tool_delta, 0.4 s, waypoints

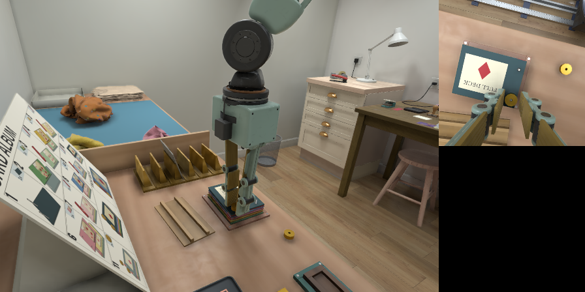R 54 355 497, 0 100 0, 57 0 -82, 30. Base. Camera 1218, 1 40 92, 100 -3 0

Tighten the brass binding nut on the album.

R501500500500500487488 B500500500
